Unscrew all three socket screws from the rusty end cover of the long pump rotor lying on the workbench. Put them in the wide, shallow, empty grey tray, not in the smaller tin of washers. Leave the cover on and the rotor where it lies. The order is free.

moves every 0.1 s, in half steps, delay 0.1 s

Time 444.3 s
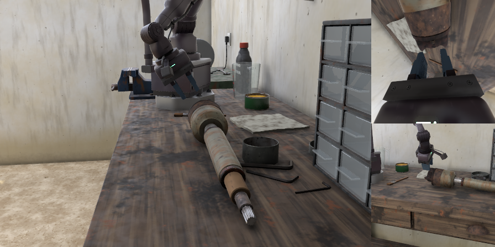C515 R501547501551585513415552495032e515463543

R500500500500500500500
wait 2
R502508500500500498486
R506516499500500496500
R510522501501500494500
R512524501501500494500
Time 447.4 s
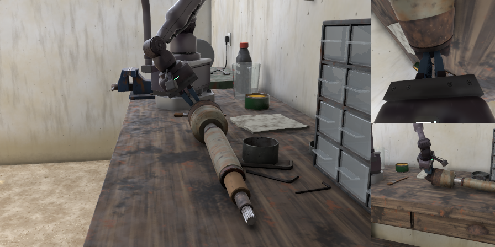C515 R505554501555582513417556495010e515467541

R504508500
hold
hold
R504510500
R504512500
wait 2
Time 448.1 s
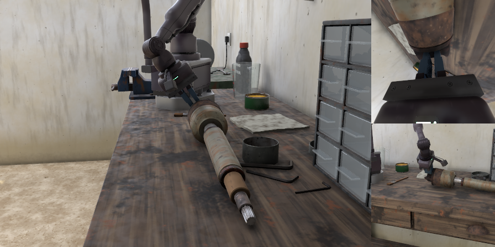C515 R505554501556582513418557496010e515467541

hold
R506512499
R508514499
hold
hold
hold
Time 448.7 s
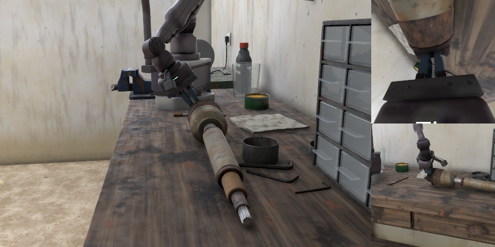C515 R505554501556582512418557496010e515467541

hold
R508514499500504502500
R508516499500506502500
R508516499500506502500
R508516499502506502500
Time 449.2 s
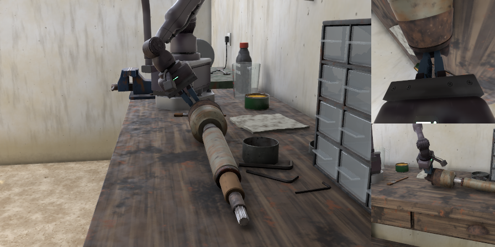C515 R505555501556582511418557498010e515467541

R508516499502506502500
R508516499
hold
hold
R506514499500502502500
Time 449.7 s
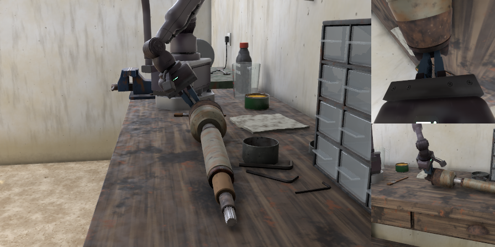C515 R505555502557582510418557500010e515467541

hold
R508514497502502502500
R508516497502504502500
R508516499500506502500
R510518499500508502500
